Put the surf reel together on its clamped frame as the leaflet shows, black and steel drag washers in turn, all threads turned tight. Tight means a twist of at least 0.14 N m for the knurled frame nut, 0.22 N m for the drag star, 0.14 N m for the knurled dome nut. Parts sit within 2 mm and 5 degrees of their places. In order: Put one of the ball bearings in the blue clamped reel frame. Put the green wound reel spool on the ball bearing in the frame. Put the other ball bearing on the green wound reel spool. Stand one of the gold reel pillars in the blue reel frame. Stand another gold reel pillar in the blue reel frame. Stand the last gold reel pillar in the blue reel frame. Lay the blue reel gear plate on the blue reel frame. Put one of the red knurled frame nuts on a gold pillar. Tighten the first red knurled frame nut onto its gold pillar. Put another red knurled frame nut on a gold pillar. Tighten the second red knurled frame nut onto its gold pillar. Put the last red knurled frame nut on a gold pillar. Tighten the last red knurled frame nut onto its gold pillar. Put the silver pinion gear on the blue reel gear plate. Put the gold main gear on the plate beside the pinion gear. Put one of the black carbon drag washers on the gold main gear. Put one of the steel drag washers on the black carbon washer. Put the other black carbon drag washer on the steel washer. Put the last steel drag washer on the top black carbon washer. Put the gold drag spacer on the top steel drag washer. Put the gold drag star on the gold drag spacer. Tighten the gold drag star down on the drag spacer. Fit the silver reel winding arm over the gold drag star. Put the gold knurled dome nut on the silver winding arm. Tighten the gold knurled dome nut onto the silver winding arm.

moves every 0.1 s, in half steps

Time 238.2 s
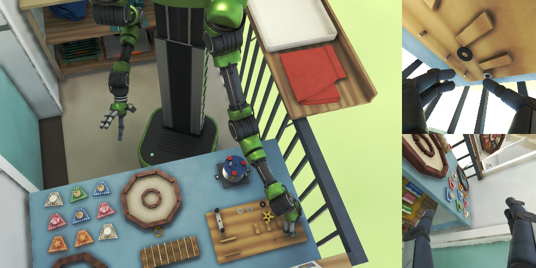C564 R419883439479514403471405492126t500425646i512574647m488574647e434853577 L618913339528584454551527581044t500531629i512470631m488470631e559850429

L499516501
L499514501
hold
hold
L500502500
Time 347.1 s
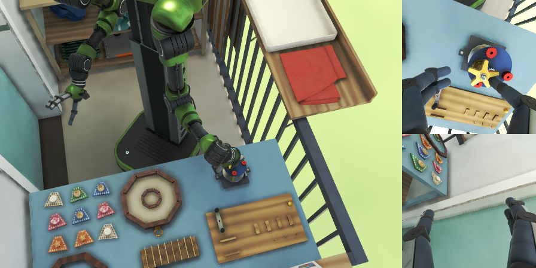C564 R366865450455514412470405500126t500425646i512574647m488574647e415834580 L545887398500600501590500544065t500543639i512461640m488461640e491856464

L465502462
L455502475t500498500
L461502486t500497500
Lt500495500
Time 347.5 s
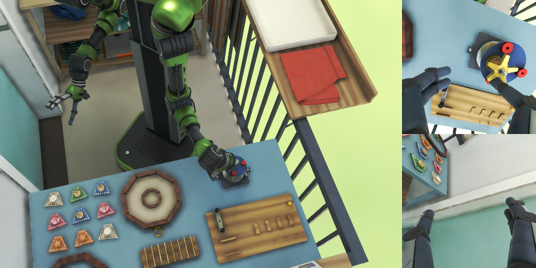C564 R366865450455514412470405500126t500425646i512574647m488574647e415834580 L539887393500600501590500544066t500544639i512461640m488461640e492856461

hold
Lt500495499
hold
Lt500496499
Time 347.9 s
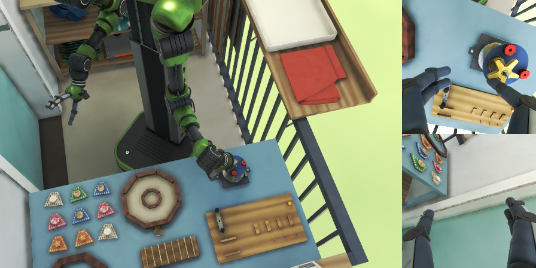C564 R366865450455514412470405500126t500425646i512574647m488574647e415834580 L538887393500600500590500544062t500540639i512461640m488461640e492856462

hold
L497502503
L485502511
L471502522t500499500
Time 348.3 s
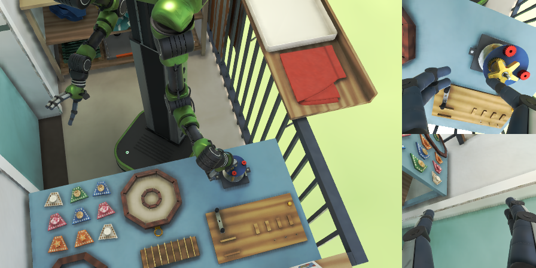C564 R366865450455514412470405500126t500425646i512574647m488574647e415834580 L537887394500600500590500544061t500539638i512461640m488461640e491856462

L467502535
L475502548
L494502554t500501500
L513502553t500502501
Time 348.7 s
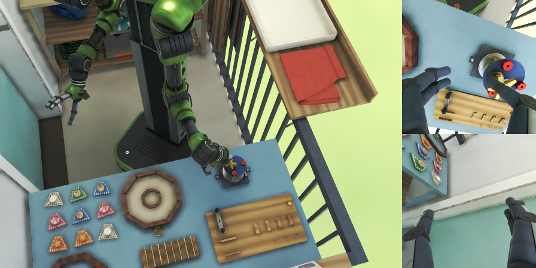C564 R366865450455514412470405500126t500425646i512574647m488574647e415834580 L534887400500600500590500544059t500537638i512461640m488461640e489856469

L531502543t500503501
L545504528
L553504508t500504501
L553504489
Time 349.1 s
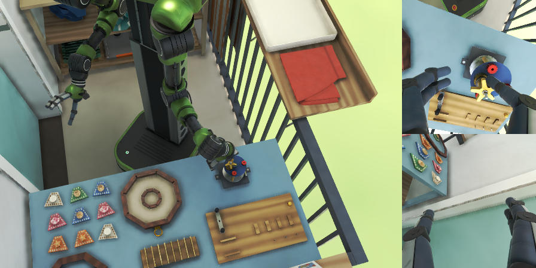C564 R366865450455514412470405500126t500425646i512574647m488574647e415834580 L540887405500600500590500544061t500539639i512461640m488461640e487856471

L544502470t500504500
L529502456
L509502449
L491502448
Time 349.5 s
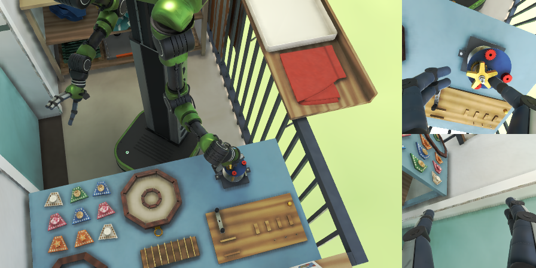C564 R366865450455514412470405500126t500425646i512574647m488574647e415834580 L545887398500600501590500544065t500543639i512461640m488461640e491856464

L473502456t500499500
L458502469t500498500
L449502488t500497500
L447504508t500496499
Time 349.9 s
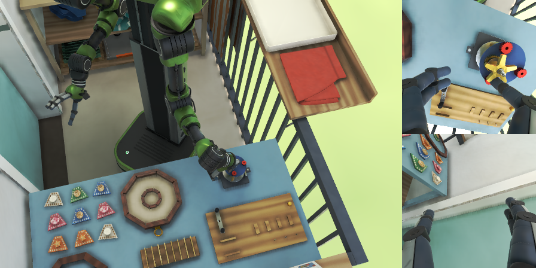C564 R366865450455514412470405500126t500425646i512574647m488574647e415834580 L539887393501600500590499544067t500545639i512461640m488461640e492856462

L450504530t500494499
L461504548t500494499
L482504557
L504504558
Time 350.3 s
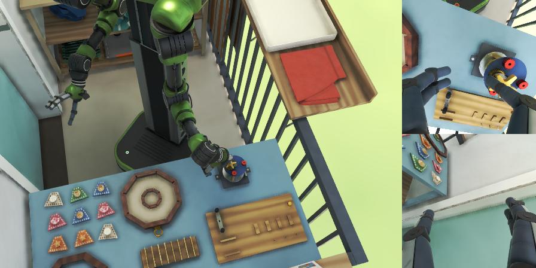C564 R366865450455514412470405500126t500425646i512574647m488574647e415834580 L534887400500600500590500543059t500537638i512461640m488461640e489856468

L526504549t500500501
L540504537t500502501
L549502515t500503501
L552502497t500504501
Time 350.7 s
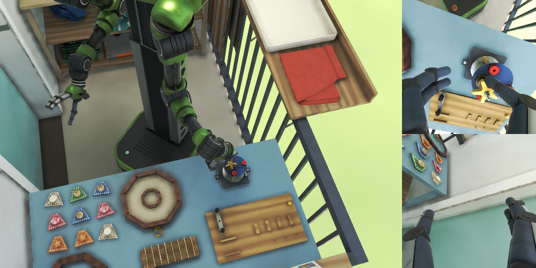C564 R366865450455514412470405500126t500425646i512574647m488574647e415834580 L540888405500600500590500544059t500537639i512461640m488461640e487856471

L546502477t500505501
L537504463
L522502458t500504500
L510502460t500502500
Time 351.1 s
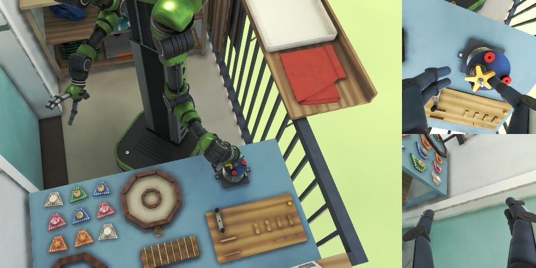C564 R366865450455514412470405500126t500425646i512574647m488574647e415834580 L545888400500600501590500544065t500542639i512461640m488461640e490856465

L500502470
hold
L497498492t500497499
L500494497
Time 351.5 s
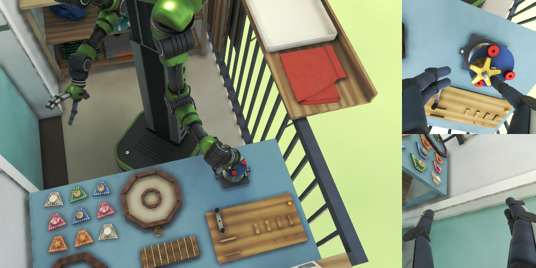C564 R366865450455514412470405500126t500425646i512574647m488574647e415834580 L545888397500600501590500545067t500544639i512461640m488461640e492856463

L500486500t500495499
L499480501t500494499
L497482500t500494499
Lt500493500
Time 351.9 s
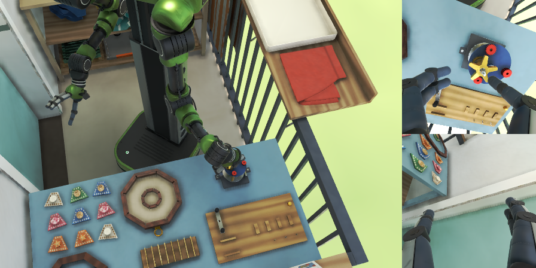C564 R366865450455514412470405500126t500425646i512574647m488574647e415834580 L545885397500600500590500544063t500541638i512461640m488461640e492856462

L497496500t500494500
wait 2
Lt500499500
L500504503500504500500t500497494i500504494m500505494
L505504510500522500500t500490491i500512491m500513491
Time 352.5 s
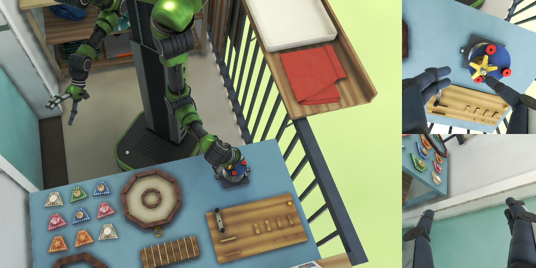C564 R366865450455514412470405500126t500425646i512574647m488574647e415834580 L545884397500600501590500544058t500537638i512462639m488462639e492856462

L509504517500544500500t500498497i500512492m500512492
L514502524500560500500t500505504i500511496m500510496
L515502528500568500500t500502500i500499498m500499498
L515502528500566500500t500488491i500503497m500503497
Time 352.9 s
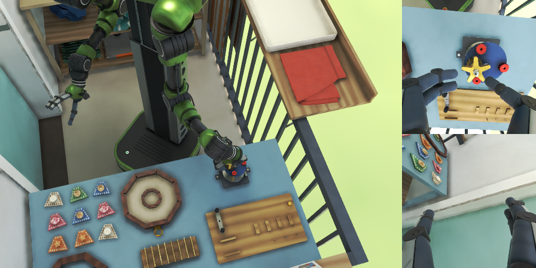C564 R366865450455514412470405500126t500425646i512574647m488574647e415834580 L547885400500600501598500518045t500536636i512474631m488474631e489856468

L514502524499558499500t500493494i500504500m500504500
L509502517499542499500t500491497
L506502508499526499500t500498500i500501501m500501501
Lt500489496i500505498m500505498
